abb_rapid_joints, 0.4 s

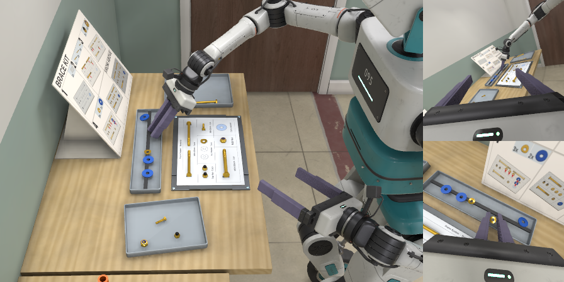R joints 79 48 -96 83 -113 41 28, 658 -255 23, 56 18 -81, 30 -95 0, 20. L joints -27 24 27 141 100 -57 109, 364 163 213, 60 -80 -7, -77 -55 -33, 128. Torso joints 333. Camera 619 926 1017, -9 -75 -66, -100 10 2
T_ROB_R: MoveAbsJ [79.0,47.6,-96.4,82.9,-112.8,41.3,28.1], vmax, fine, tool0;
T_ROB_R: g_MoveTo 19.7;
T_ROB_L: MoveAbsJ [-27.2,24.1,26.8,141.4,100.5,-57.2,109.4], vmax, fine, tool0;
T_ROB_L: g_MoveTo 128.0;
Set_torso [333.3];

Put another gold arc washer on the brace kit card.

T_ROB_R: MoveAbsJ [81.8,48.9,-94.9,85.1,-110.6,45.0,27.1], vmax, fine, tool0;
T_ROB_R: g_MoveTo 0.0;
